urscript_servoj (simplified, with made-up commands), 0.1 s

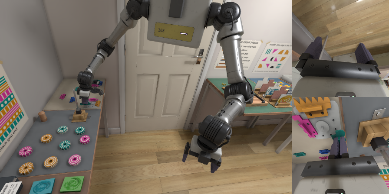R joints -12 43 -11 98 29 -74 76, 333 -456 55, 9 -15 -99, 86 50 0, 4. L joints 30 25 -31 81 35 -96 23, 540 268 150, 0 0 -100, 0 100 0, 94. Torso joints 604. Base. Camera 926 162 645, -79 -26 -56, -37 93 8
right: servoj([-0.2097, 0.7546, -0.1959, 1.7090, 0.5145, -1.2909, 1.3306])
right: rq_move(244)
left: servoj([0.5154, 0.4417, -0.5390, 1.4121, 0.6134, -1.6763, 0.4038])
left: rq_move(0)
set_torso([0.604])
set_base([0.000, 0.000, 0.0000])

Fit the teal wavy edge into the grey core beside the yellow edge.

right: servoj([-0.2296, 0.7030, -0.2052, 1.7405, 0.4490, -1.3190, 1.4173])
right: rq_move(255)
set_base([0.000, 0.000, 0.0003])
